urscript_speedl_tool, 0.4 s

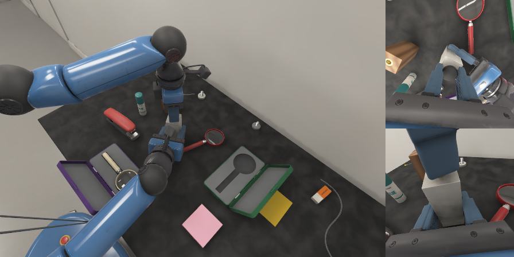R -42 583 409, 19 34 92, 98 0 -21, 44. L -43 496 404, 0 100 0, 14 0 -99, 28. Base. Camera 619, 2 82 58, 100 -3 0

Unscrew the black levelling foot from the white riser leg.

speedl(in_tool([0.000, 0.000, 0.000, 0.00, 0.00, 0.00]), a=5) # right
rq_move(162) # right
speedl(in_tool([0.000, 0.000, 0.000, 0.00, 0.00, -0.01]), a=5) # left
rq_move(137) # left
set_base([0.000, 0.000, 0.000])
